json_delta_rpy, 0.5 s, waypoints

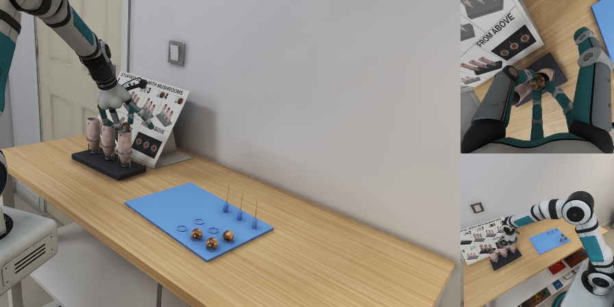R 691 65 991, 43 -14 -89, -84 29 -45, 25, tips 0 -20 147, 89 -29 145, 12 17 147, -13 17 147, -89 -29 145. Base. Camera -403 -588 1372, 91 24 -34, 30 -95 11

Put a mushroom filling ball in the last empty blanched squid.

{"arm": {"position": {"x": -6.3, "y": -6.3, "z": 6.5}, "grip": 0.20, "thumb": {"thumb_x": 0.0, "thumb_y": -4.1, "thumb_z": -0.4}, "index": {"index_x": 5.0, "index_y": -1.7, "index_z": -2.3}, "middle": {"middle_x": 2.7, "middle_y": 3.6, "middle_z": 0.0}, "ring": {"ring_x": -2.4, "ring_y": 3.6, "ring_z": 0.0}, "little": {"little_x": -5.0, "little_y": -1.0, "little_z": -2.2}}, "base": {"forward": 0.0, "left": 0.2, "turn_left": 0.0}}
